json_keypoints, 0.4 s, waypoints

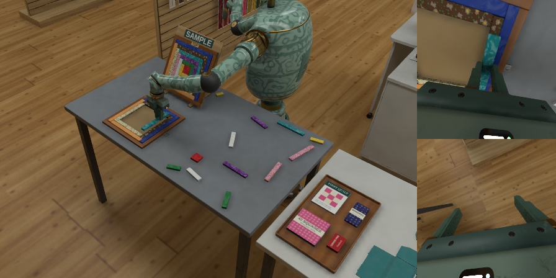R 492 -516 154, 33 -19 -93, -43 -90 3, 110. L 420 547 69, 0 3 -100, -97 25 1, 20. Base. Camera -471 1832 1313, 32 -67 -67, -90 -43 0
{"right": {"points": [453.0, -493.3, 265.3, 520.0, -457.2, 152.0, 464.6, -574.7, 156.3]}, "left": {"points": [420.4, 543.0, 188.7, 400.7, 551.8, 68.9, 439.9, 541.6, 68.6]}, "base": [0.0, 0.0, 0.000]}

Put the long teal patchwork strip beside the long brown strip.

{"right": {"points": [453.3, -493.5, 265.9, 519.4, -457.3, 152.1, 464.7, -575.1, 157.1]}, "left": {"points": [439.7, 532.6, 173.4, 425.9, 541.1, 53.5, 456.2, 533.1, 53.5]}, "base": [0.2, 0.2, 0.000]}
